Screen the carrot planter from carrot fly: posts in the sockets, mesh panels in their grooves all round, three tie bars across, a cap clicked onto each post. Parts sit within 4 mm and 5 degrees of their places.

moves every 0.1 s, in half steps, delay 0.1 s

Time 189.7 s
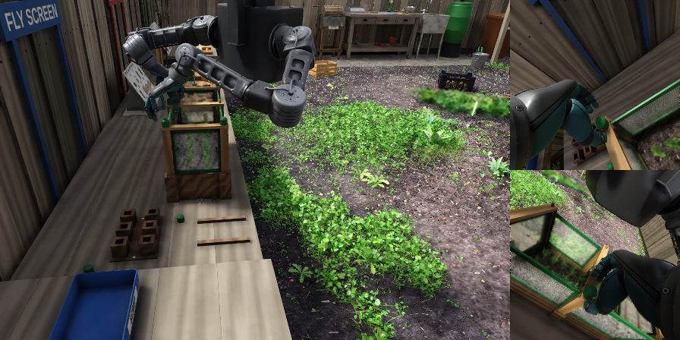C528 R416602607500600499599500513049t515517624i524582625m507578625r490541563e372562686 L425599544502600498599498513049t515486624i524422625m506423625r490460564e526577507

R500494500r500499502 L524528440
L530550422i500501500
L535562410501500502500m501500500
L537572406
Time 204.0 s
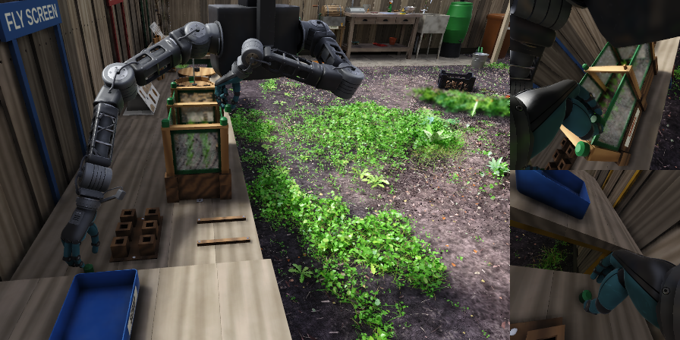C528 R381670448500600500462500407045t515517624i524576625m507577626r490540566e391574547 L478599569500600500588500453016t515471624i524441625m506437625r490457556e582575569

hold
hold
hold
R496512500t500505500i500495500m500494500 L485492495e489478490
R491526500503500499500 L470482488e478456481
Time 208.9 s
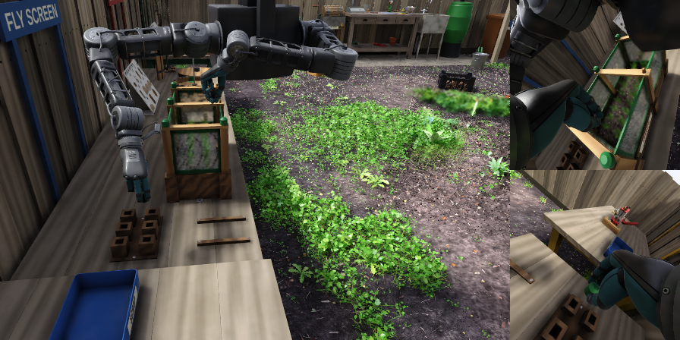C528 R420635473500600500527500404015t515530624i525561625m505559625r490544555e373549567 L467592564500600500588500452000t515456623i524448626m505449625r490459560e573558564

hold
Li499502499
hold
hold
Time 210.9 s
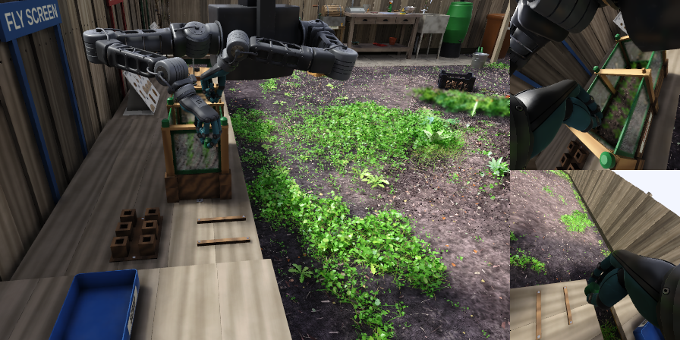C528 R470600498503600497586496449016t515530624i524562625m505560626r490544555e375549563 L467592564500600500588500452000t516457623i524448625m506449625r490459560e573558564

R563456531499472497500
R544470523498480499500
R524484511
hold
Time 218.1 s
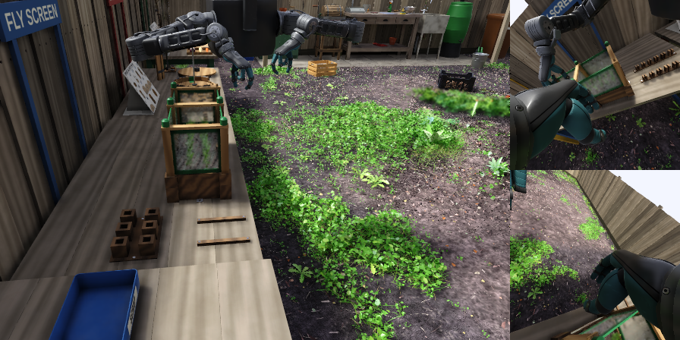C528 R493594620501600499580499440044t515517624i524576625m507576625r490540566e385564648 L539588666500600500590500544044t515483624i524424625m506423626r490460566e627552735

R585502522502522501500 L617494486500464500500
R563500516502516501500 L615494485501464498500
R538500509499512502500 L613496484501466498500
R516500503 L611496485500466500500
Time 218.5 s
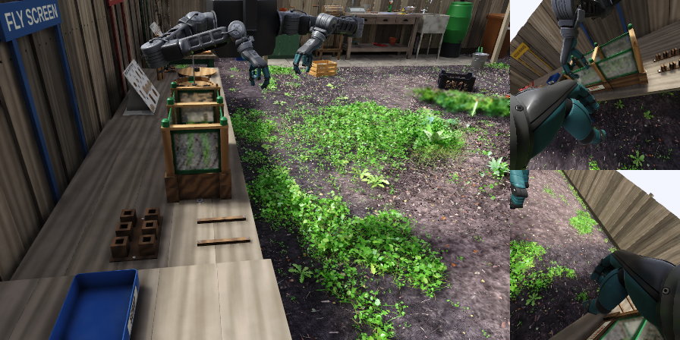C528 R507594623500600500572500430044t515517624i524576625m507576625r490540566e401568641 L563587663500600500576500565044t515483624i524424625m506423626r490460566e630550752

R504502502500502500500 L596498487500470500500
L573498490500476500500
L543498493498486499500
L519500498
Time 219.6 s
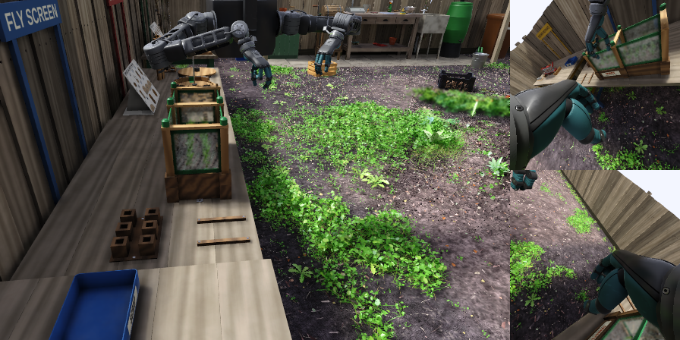C528 R507594623500600500571500430044t515517624i524576625m507576625r490540566e401568640 L579586661500600500564500577044t515483624i524424625m506423626r490460566e630549760

hold
hold
B500499501
B500499504
B500500509
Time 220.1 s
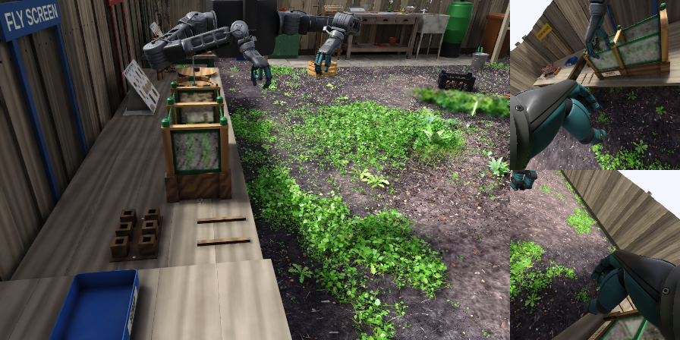C528 R507594623500600500571500430044t515517624i524576625m507576625r490540566e401568640 L579586661500600500564501577044t515483624i524424625m506423626r490460566e629549761

B500501514
B500500519
B500500524
B500500529
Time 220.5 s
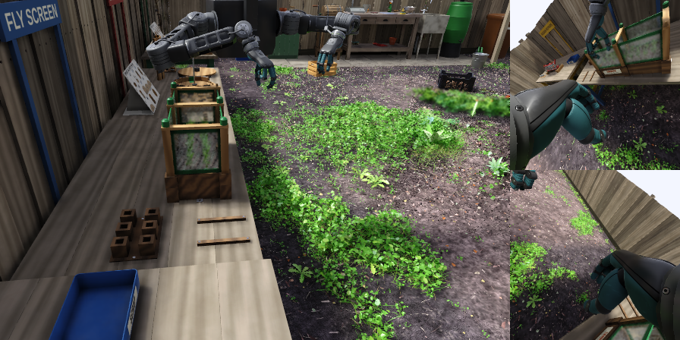C528 R513594624500600500575500433044t515517624i524576625m507576625r490540566e407568636 L583586666500600500560501580044t515483624i524424625m506423626r490460566e629549768

R503500499 B500500534
B500500539
B500500543
B500500547
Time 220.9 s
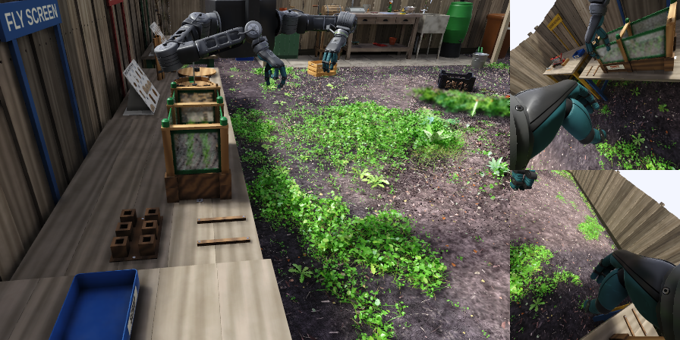C528 R526594628500600500581500442044t515517624i524576625m507576625r490540566e419568628 L591586676500600500551501586044t515483624i524424625m506423626r490460566e625549783

B500500551
B500500556
B500500560
B500500564
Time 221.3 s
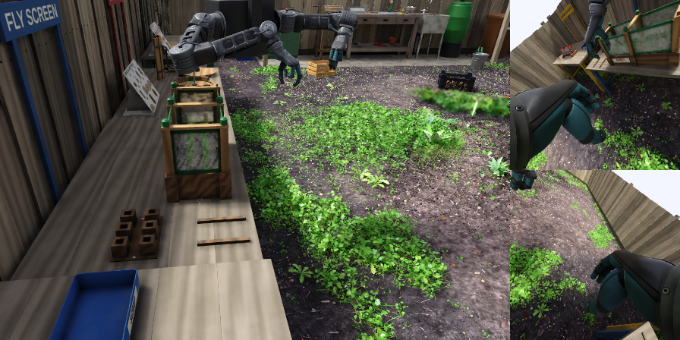C528 R543594635500600500589500455044t515517624i524576625m507576625r490540566e437568619 L600586693500600499537501593044t515483624i524424625m506423626r490460566e618549803

B500500567
B500500571
B500500574
B500500578
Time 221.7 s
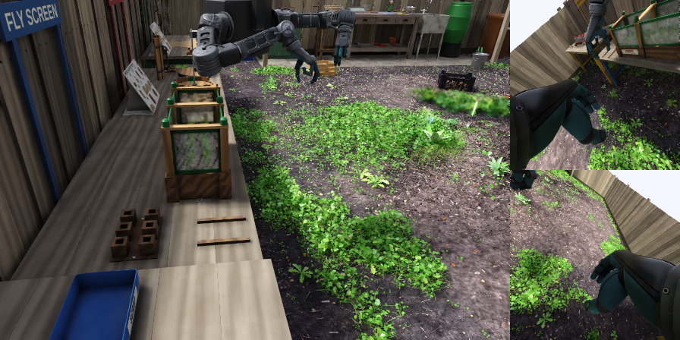C528 R563594648500600500596500473044t515517624i524576625m507576625r490540566e462568612 L608586716500600499519501598044t515483624i524424625m506423626r490460566e604549827

B500500580
B500500583
B500500585
B500500587
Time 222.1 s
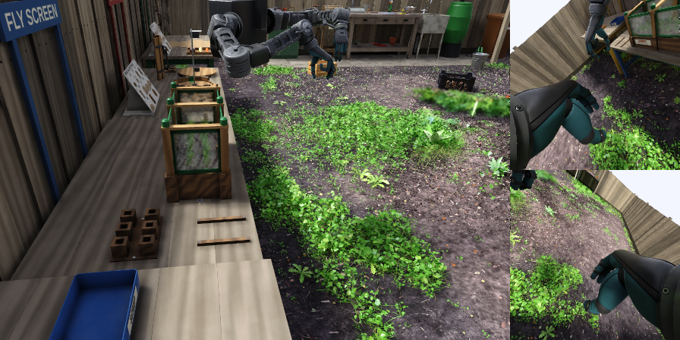C528 R583594668500600500600500495044t515517624i524576625m507576625r490540566e493568610 L611586744500600499496501600044t515483624i524424625m506423626r490460566e582549852

B500500589
B500500591
B500500592
B500500593
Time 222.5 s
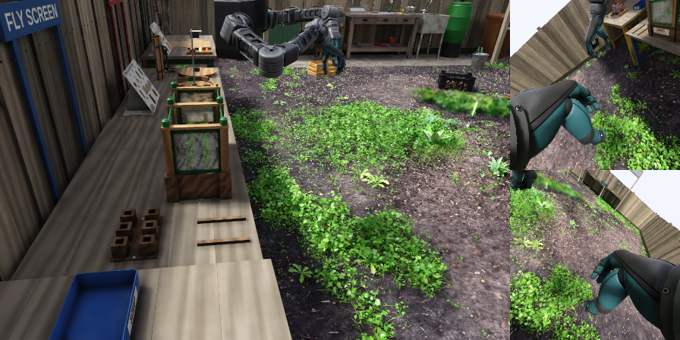C528 R599594694500600500598500520044t515517624i524576625m507576625r490540566e526568616 L607586775500600499471501596044t515483624i524424625m506423626r490460566e552549872

B500500594
B500500595
B500500595
B500500595
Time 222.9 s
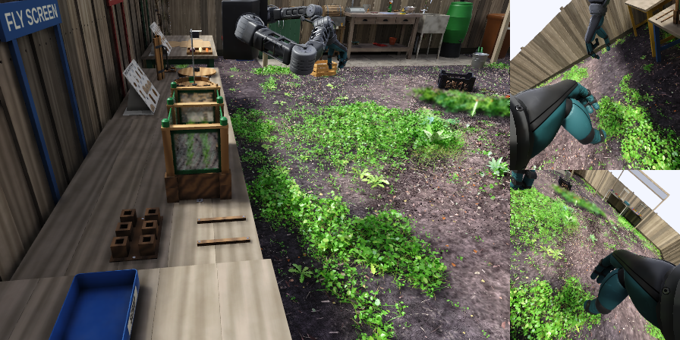C528 R608594725500600500589500545044t515517624i524576625m507576625r490540566e558568630 L595586805500600500447501585044t515483624i524424625m506423626r490460566e516549885

B500500595
B500500594
B500500593
B500500592
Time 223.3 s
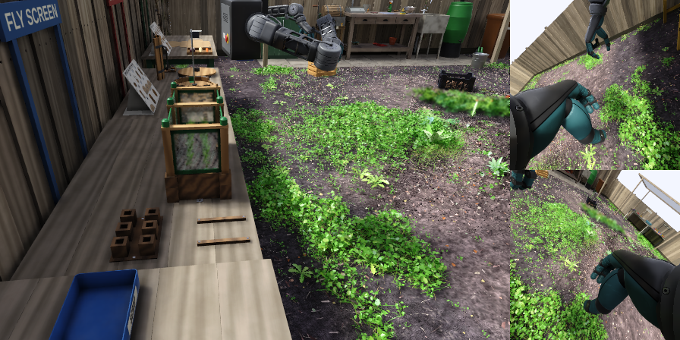C528 R609594757500600500574500567044t515517624i524576625m507576625r490540566e585568653 L575586831501600500427501568044t515483624i524424625m506423626r490460566e478549888

B500500592
B500500590
B500500588
B500500585
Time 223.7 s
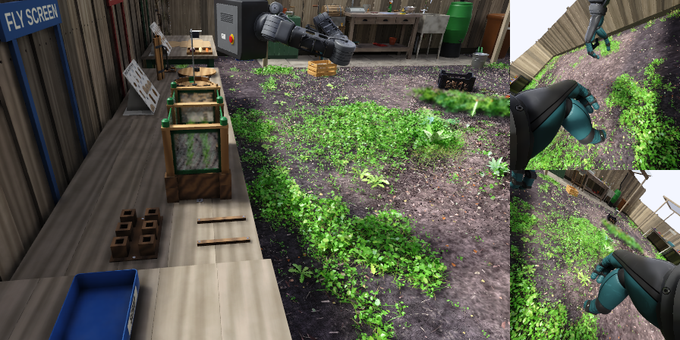C528 R601594787500600500555500583044t515517624i524576625m507576625r490540566e605568680 L550586850501600500412501548044t515483624i524424625m506423626r490460566e443549881

B500500584
B500500581
B500500578
B500500575
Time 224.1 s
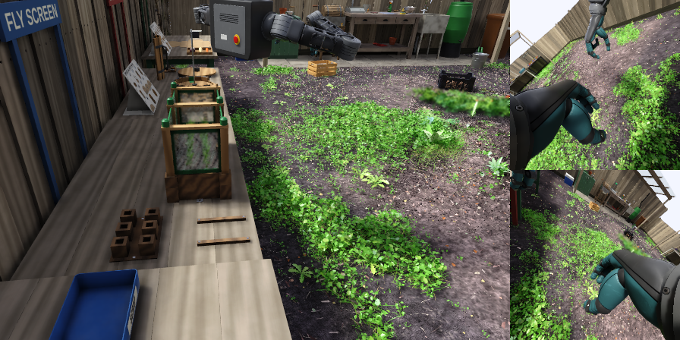C528 R589594812500600500535500594044t515517624i524576625m507576625r490540566e616568709 L525586862501600500404501527044t515483624i524424625m506423626r490460566e413549868

B500500572
B500500569
B500500565
B500500561
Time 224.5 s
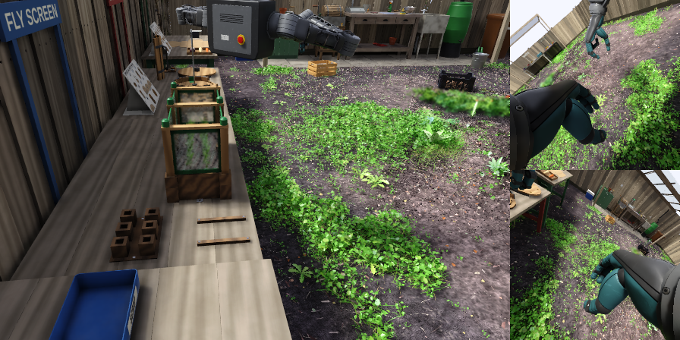C528 R573594831500600500516500599044t515517624i524576625m507576625r490540566e620568734 L501586867501600500400501508044t515483624i524424625m506423626r490460566e390549851

B500500557
B500500553
B500500549
B500500544
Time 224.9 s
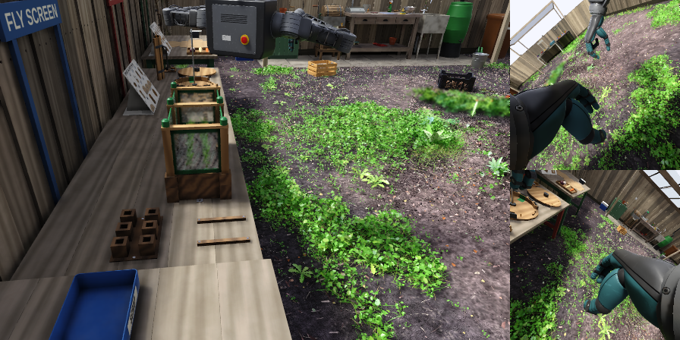C528 R559594843500600500501500600044t515517624i524576625m507576625r490540566e620568755 L482586868501600500400501493044t515483624i524424625m506423626r490460566e375549835

B500500540
B500500535
B500500531
B500500525
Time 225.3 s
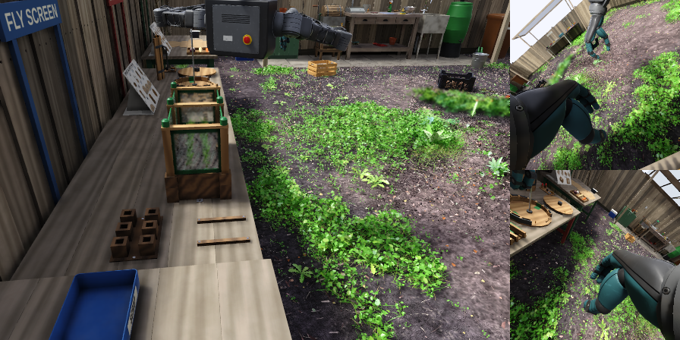C528 R549594850500600500491500600044t515517624i524576625m507576625r490540566e619568768 L470586867501600500402501482044t515483624i524424625m506423626r490460566e367549823

B500500521
B500500515
B500500511
hold
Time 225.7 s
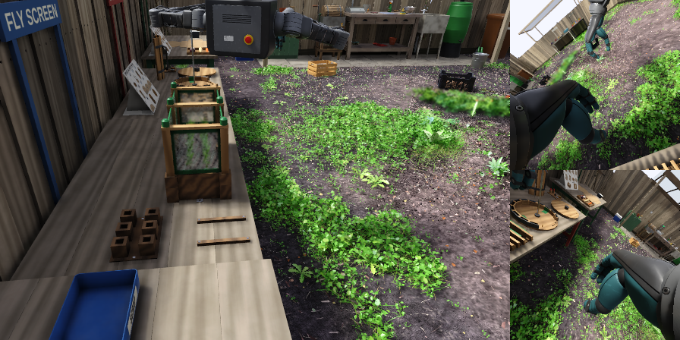C528 R544594852500600500486500599044t515517624i524576625m507576625r490540566e617568774 L464586866501600500403501478044t515483624i524424625m506423626r490460566e363549818

hold
hold
R484516493500500508500t500507500i500493500m500493500
R468536483498500517500t500512500i500488500m500488500
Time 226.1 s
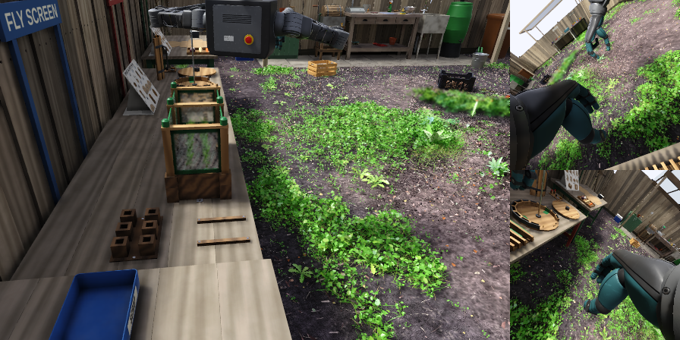C528 R543595852498600500486500599042t515518624i524575625m507575625r490540566e617569774 L464586866500600500403501478044t515483624i524424625m506423626r490460566e363549817

R449558472496500528500i500488500m500488500
R438568469495500534500t500503500i500498500m500499500
R431576466494500538500t501513496i499493498m499494497r500500498
R429576464494500538500t500502499i500498499m500498499r500500501
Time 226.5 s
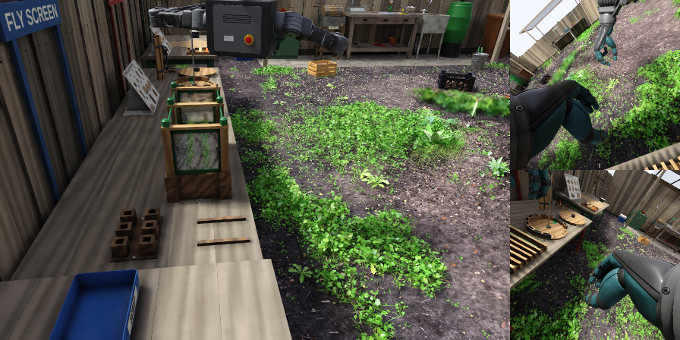C528 R530608846477597497486500599022t515529624i524565625m506566625r490540565e616578770 L464586866500600500403500478044t515483624i524424625m506423626r490460566e363549817

R431578464494500538500t501514496i499491498m499491498r500500499
R431578466496500538500t502521492i498488496m499489496r500500497
R431578466496500538500t499497502i500501501m500501501r500500501e484552465
R429578466496500538500t500499501i500501501m500500501r500500501
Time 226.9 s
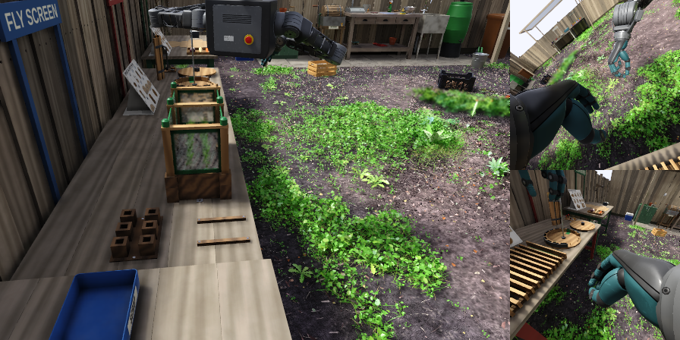C528 R515623839453588494486500599000t516545619i522556623m505555622r490540563e613590762 L464587866500600500403500478044t515483624i524424625m506423626r490460566e363550818

R429578466494500538500t499486505i501507503m501508504r500500503
R429578466494500538500r500500501
R429578464494500538500i501503501
R429580466496500538500m500501500
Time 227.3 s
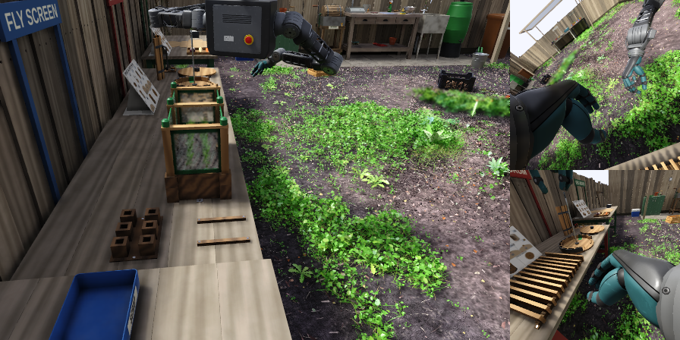C528 R500638832432573491486500599016t515532624i523562626m506563625r490540566e607601756 L464586866500600500403500478044t515483624i524424625m506423626r490460566e363550818

R429582466496500538500
R429582466494500538500
R429580464494500536500
R427580467496500536500
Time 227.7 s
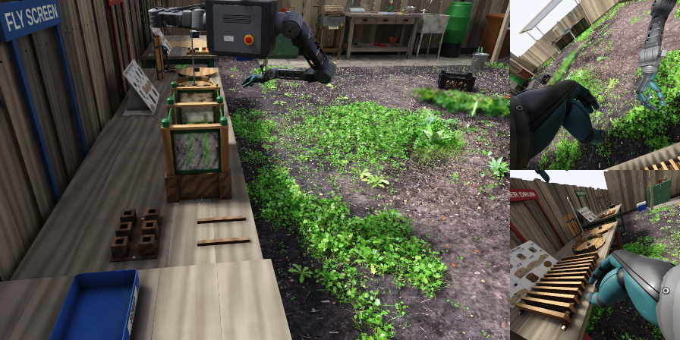C528 R486654825416553488486500599017t515531624i524563626m506563625r490540566e598610752 L464586866500600500403500478044t515483624i524424625m506423626r490460566e363550818

R425582467495500534500
R428582471495500532500
R431580476497500523500
R437578483499500515500
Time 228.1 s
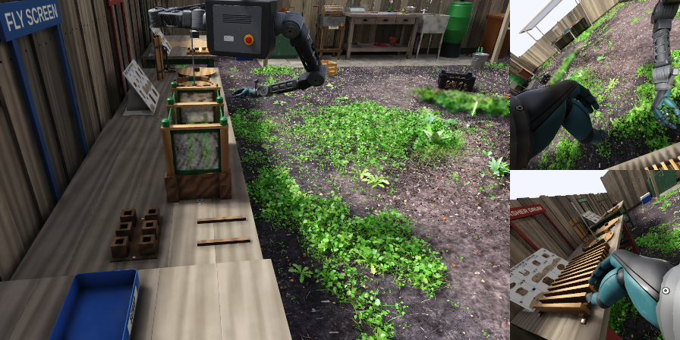C528 R471670819407534487486500599017t515531624i524563626m506563625r490540566e587615760 L464586866500600500403500478044t515483624i524424625m506423626r490460566e363550818

R448562489
R464544494
R483522498
R494510499
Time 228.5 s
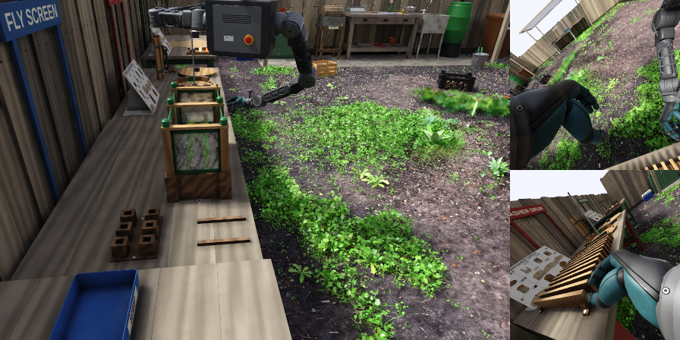C528 R463680817406531487486500599017t515531624i524563626m506563625r490540566e577619764 L464586866500600500403500478044t515483624i524424625m506423626r490460566e363550818

hold
hold
hold
R500500500500502500500
R496502499500508500500
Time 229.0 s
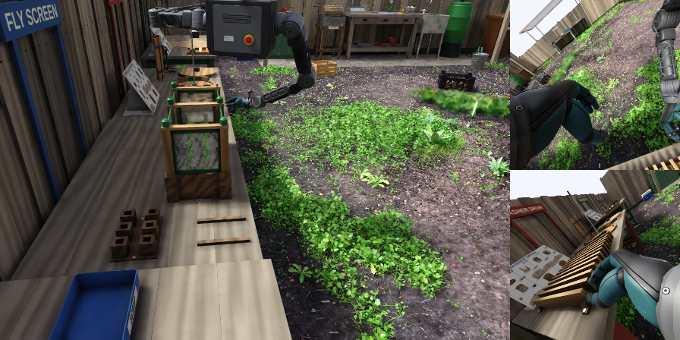C528 R463680817406531487487500599017t515531624i524563626m506563625r490540566e577619763 L464586866500600500403500478044t515483624i524424625m506423626r490460566e363550817

R491504498500512500500
R489504496498512500500
R489504498500512500500
R490504500500512500500
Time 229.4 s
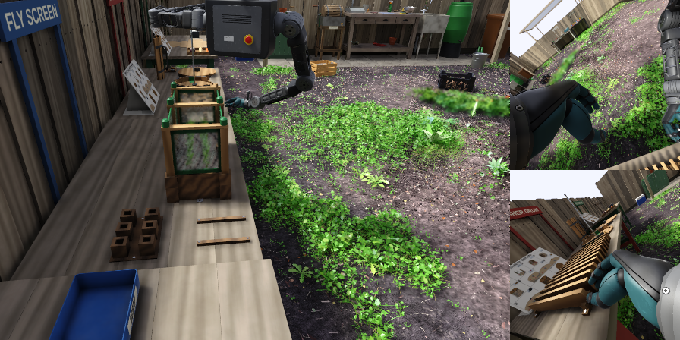C528 R461681817405531494493500600017t515531624i524563626m506563625r490540566e573623755 L464587866500600500403500478044t515483624i524424625m506423626r490460566e363550817

R489506498500514500500
R489506498500514500500
R489506498500512502500
R490504500500510502500
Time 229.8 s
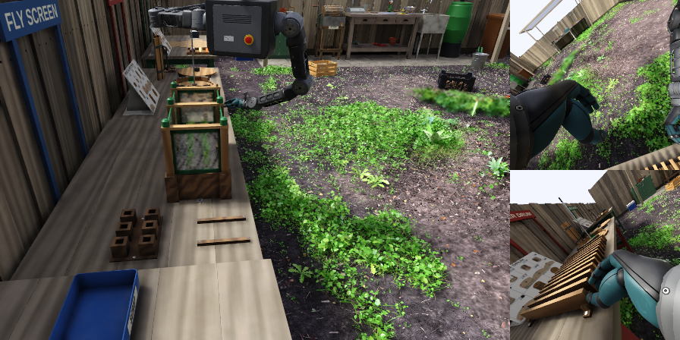C528 R459682817405531502502500600017t515531624i524563626m506563625r490540566e568626747 L464586866500600500403500478044t515483624i524424625m506423626r490460566e363550817

R490504500500510502500
R489504498
R487502497
R488498501
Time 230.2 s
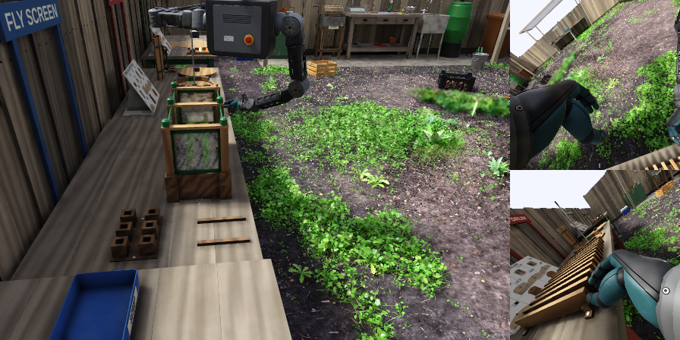C528 R457683816405530507507500600017t515531624i524563626m506563625r490540566e564627743 L464587866500600500403500478044t515483624i524424625m506423626r490460566e363550817

R487500499
R487500499
R487500499
R490498500
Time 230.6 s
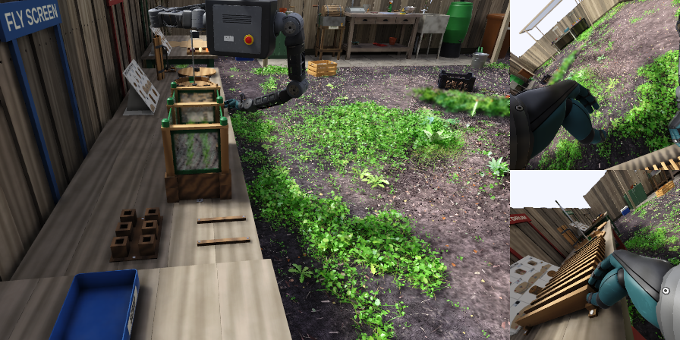C528 R454683816405530507507500600017t515531624i524562626m506563625r490540566e561628743 L464587866500600500403500478044t515483624i524424625m506423626r490460566e363550817

hold
hold
hold
Rt500503500i500497500m500498500
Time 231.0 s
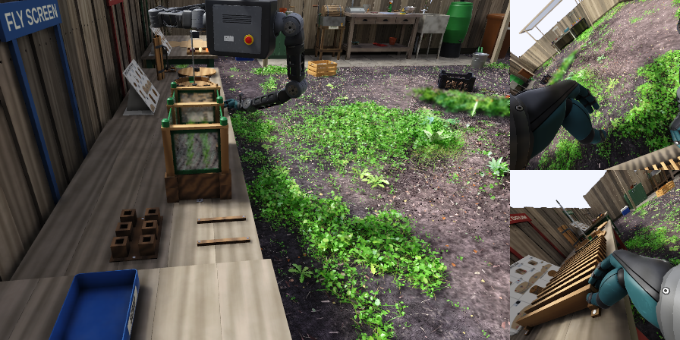C528 R453682816405530507507500600017t515531624i524562626m506563625r490540566e561628743 L464586866500600500403500478044t515483624i524424625m506423626r490460566e363550817

Rt500505500i500494500m500495500
Rt500503500
Rt500499500i500494500m500495500
Ri500499500m500495500
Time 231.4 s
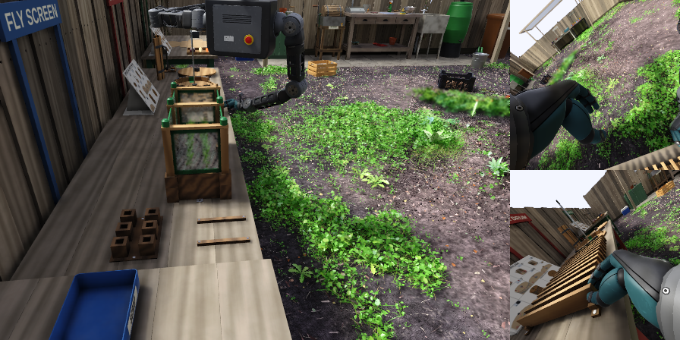C528 R453682816405530507507500600011t515533625i524558626m506559625r490540566e561628743 L464586866500600500403500478044t515483624i524424625m506423626r490460566e363550817

Rm500495500
Rt500505499i499497499m500500499
Rt501512497i499494498m500498498r500500498
Rt501519495i498491497m500496497r500500497
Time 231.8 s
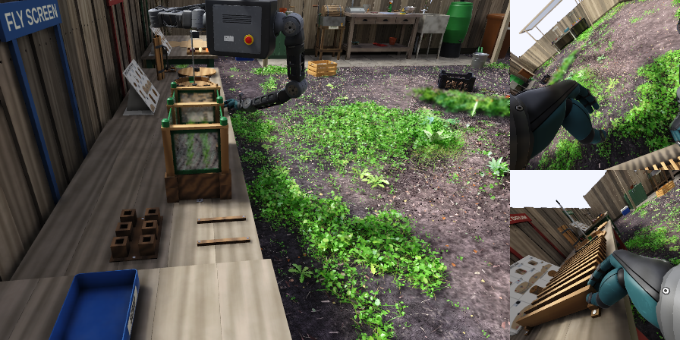C528 R453682816405530507507500600010t515531625i524556626m506556625r490540566e561628743 L464586866500600500403500478044t515483624i524424625m506423626r490460566e363550817

Rt502519494i498491497m499493497
Rm499492496r500500497
Ri498490496r500500497
hold
Rr500500497
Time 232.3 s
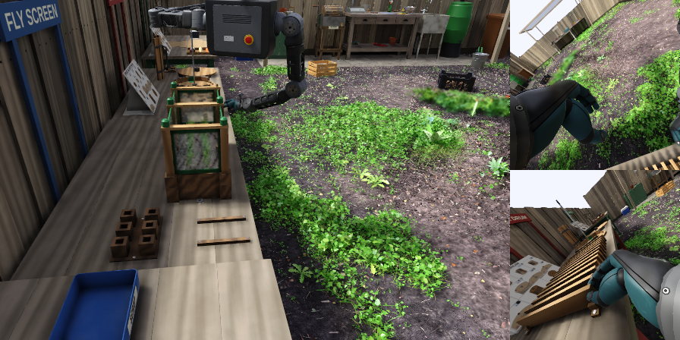C528 R453682816405530507507500600007t515533624i524555625m506556625r490540561e561628743 L464586866500600500403500478044t515483624i524424625m506423626r490460566e363550817

hold
R506502501r500501497
R515502503
R521502504
R525500503r500501498
